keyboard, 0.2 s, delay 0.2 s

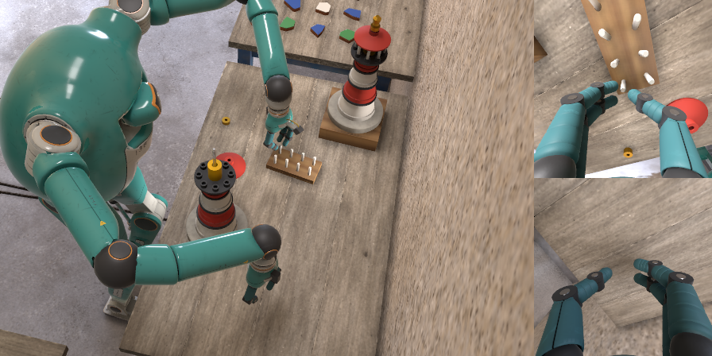R 45 1371 641, 0 100 0, 57 0 82, 30, tips 0 -24 145, 12 23 146, -12 23 147. L 100 1444 1149, 6 100 1, -69 5 -73, 13, tips 0 16 145, 12 -15 147, -12 -15 147. Base. Camera 1504, 4 82 58, 100 -4 0

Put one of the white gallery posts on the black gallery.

R> x1 L> x3 index 0 0 1
